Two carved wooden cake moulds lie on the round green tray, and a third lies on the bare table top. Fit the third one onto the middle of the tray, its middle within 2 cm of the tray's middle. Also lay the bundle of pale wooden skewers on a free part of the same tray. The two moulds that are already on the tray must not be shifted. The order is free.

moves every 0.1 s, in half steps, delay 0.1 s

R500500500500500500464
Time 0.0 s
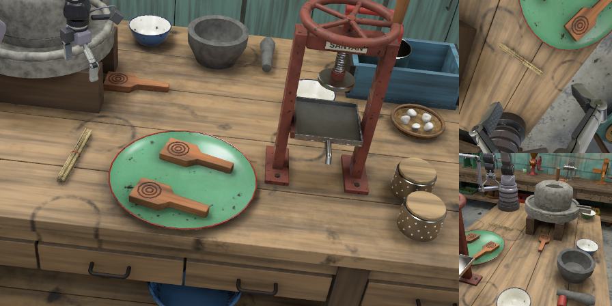C539 R438698556501600500566499425092

R498512501500496500500
R496530501500488500500
R494552502500478500500
R494570502500468500500
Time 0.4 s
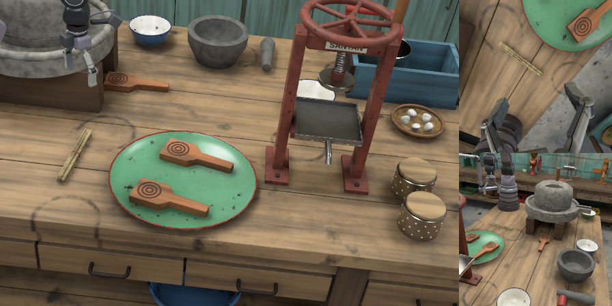C539 R437704556501600500572499430069

R491582501500464500500
R489586502500464500500
R489586502500462500500
R491586501500462500500
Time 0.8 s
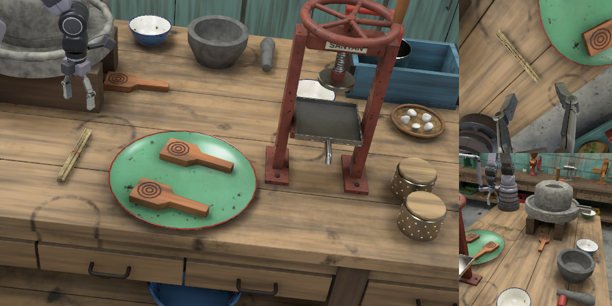C539 R435720557501600500586499449056

R491586501500464500500
R491584504501464502500
R492572503500468500500
R494554502500476500500
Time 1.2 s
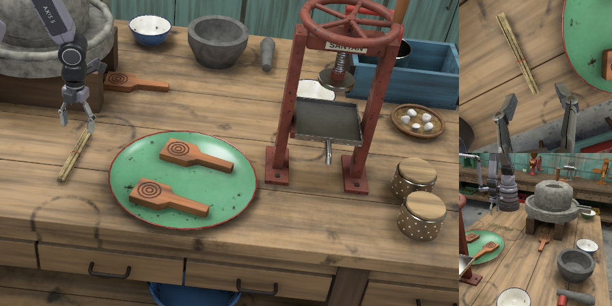C539 R433740557500600500597500477056

R496532501500486500500
hold
hold
hold
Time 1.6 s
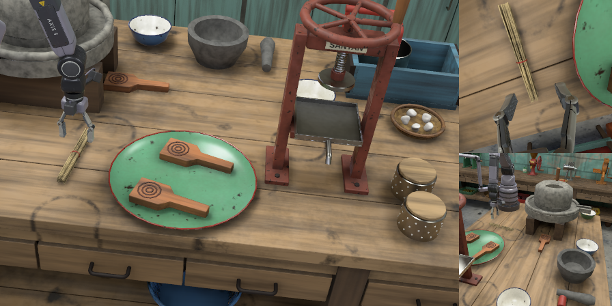C539 R433744557500600500599500483056

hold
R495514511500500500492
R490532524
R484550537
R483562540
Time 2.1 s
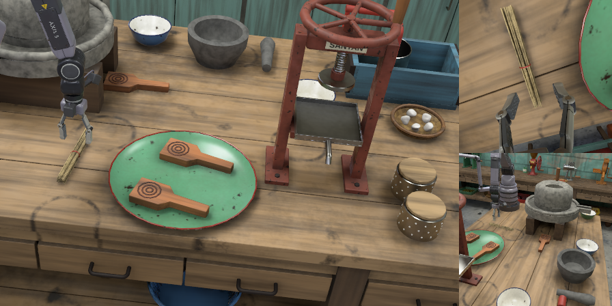C539 R431748561500600500599500483048

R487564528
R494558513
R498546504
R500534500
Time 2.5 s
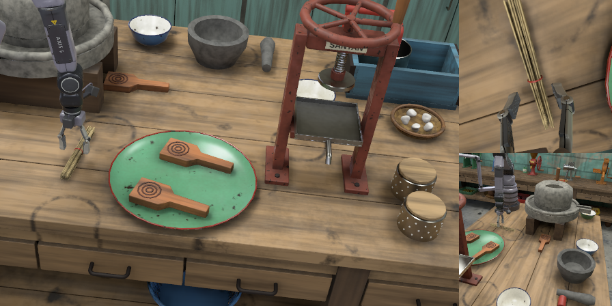C539 R429761566500600500599500483048

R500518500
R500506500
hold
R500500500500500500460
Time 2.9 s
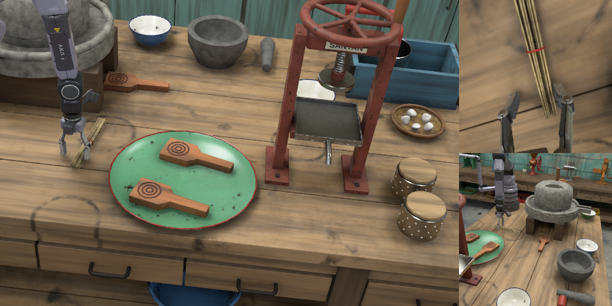C539 R429765566500600500599500483048

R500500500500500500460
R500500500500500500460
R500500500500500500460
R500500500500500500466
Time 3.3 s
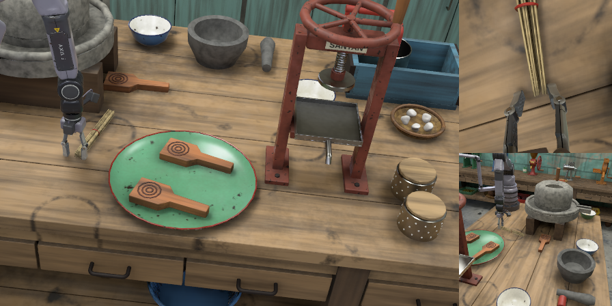C539 R429765566500600500599500483025

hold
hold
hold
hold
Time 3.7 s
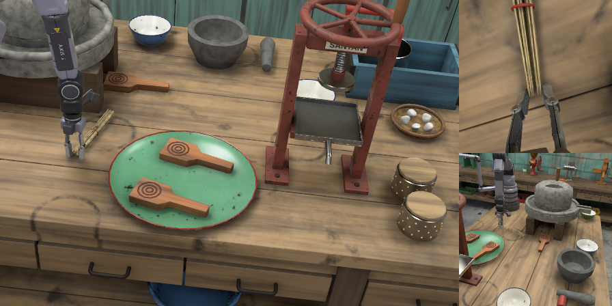C539 R429765566500600500599500483019

hold
R500478500
R503452501
R521432498500502500500
